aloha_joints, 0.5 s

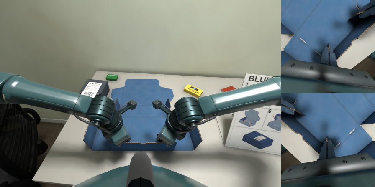R joints 91 38 -115 127 -116 60 -141, 355 -85 66, 17 18 -97, 83 -55 4, 2. L joints 90 34 -113 125 -114 61 -143, 354 62 67, 15 -19 -97, -87 -49 -4, 2. Torso joints 382. Base. Head 0 44. Camera 111 0 534, 72 0 -70, 0 -100 0
[1.568, 0.587, -1.971, 2.174, -1.997, 1.064, -2.500, 0.02, 1.596, 0.656, -2.013, 2.211, -2.021, 1.046, -2.454, 0.02, 0.382, 0.000, 0.000, 0.000, 0.001, 0.769]

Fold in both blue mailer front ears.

[1.492, 0.648, -1.890, 2.169, -2.106, 1.293, -1.605, 0.00, 1.523, 0.722, -1.931, 2.205, -2.113, 1.277, -1.564, 0.00, 0.382, 0.000, 0.000, 0.000, 0.000, 0.769]
